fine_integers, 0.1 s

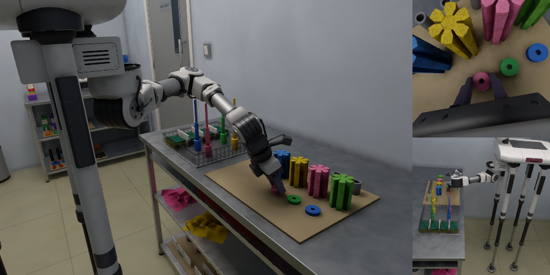R 633 -187 30, 43 -11 -89, -26 -97 0, 38. Base. Camera 66 -739 471, 47 81 -33, 85 -52 -5
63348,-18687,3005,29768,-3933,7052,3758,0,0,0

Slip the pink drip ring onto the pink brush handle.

63321,-17371,6405,29758,-3929,7068,2658,1,1,0
